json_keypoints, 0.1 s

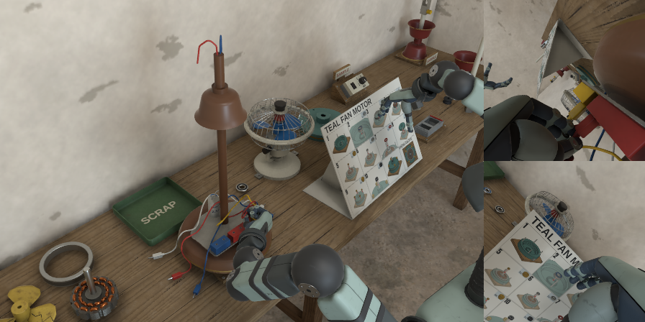R 500 -241 313, 0 0 -100, 100 0 0, 81, tips 13 -10 103, 18 89 104, 3 90 105, -11 90 102. L 572 210 172, 98 -12 -15, 12 99 0, 0, tips 16 -35 103, 20 -45 105, 6 -37 104, -9 -37 47. Camera -164 769 1060, 63 -47 -61, -60 -80 0
{"right": {"points": [500.8, -241.1, 433.1, 450.1, -241.3, 313.3, 550.7, -241.2, 313.0], "thumb": [12.5, -10.3, 103.3], "index": [17.7, 89.0, 104.3], "middle": [3.3, 89.6, 105.3], "ring": [-10.5, 89.9, 102.2]}, "left": {"points": [454.1, 223.8, 190.4, 573.1, 219.8, 172.1, 570.7, 200.0, 172.1], "thumb": [15.8, -35.1, 103.4], "index": [19.7, -45.1, 105.2], "middle": [5.8, -37.4, 103.8], "ring": [-8.5, -36.6, 46.8]}}

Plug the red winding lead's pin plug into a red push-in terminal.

{"right": {"points": [499.7, -241.6, 433.3, 449.2, -241.6, 313.4, 549.8, -241.7, 313.3]}, "left": {"points": [453.5, 226.2, 178.7, 572.4, 222.2, 160.0, 570.0, 202.3, 160.1], "thumb": [14.3, -47.9, 97.8], "index": [18.0, -36.8, 102.0], "middle": [4.3, -32.4, 100.7], "ring": [-8.5, -36.7, 46.8]}}
